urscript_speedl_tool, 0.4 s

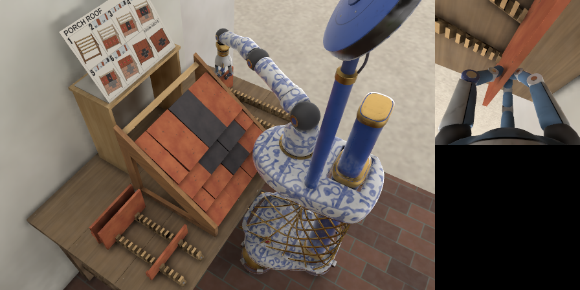R 14 1335 1564, 0 100 -1, -84 0 54, 4, tips 0 -16 146, 3 5 145, -7 5 144. Base. Camera 2173, -1 78 63, 100 1 0

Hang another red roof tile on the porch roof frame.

speedl(in_tool([0.000, 0.000, -0.013, 0.00, -0.09, 0.00]), a=5)
rq_move(197)
set_thumb([0.000, 0.000, 0.000])
set_index([0.000, 0.000, 0.000])
set_middle([0.000, 0.000, 0.000])
set_base([0.000, 0.000, 0.000])
